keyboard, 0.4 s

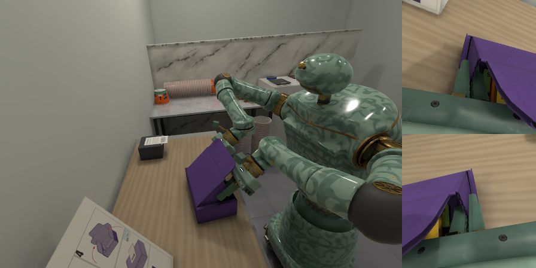R -13 466 637, -77 61 -19, -24 0 97, 2. L 33 465 449, -76 63 -18, -25 -2 97, 2. Base. Camera 567, -3 47 88, 100 6 0

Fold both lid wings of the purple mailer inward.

R> x2 L> d1 f1 e1 x2
